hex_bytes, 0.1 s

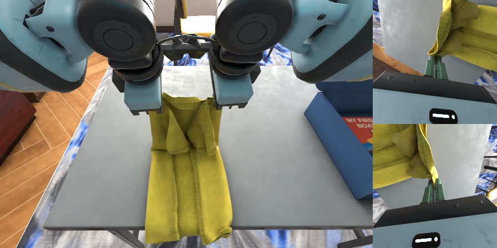R 66 250 289, 1 92 38, -8 -38 92, 5. L -64 254 279, 0 93 37, 7 37 -93, 5. Base. Head 0 49. Camera 423, 0 75 66, 100 0 0

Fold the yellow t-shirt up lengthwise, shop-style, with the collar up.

7FD7A57B07CF8027FCF9E80585F79D8318097FFFA0800800800800800
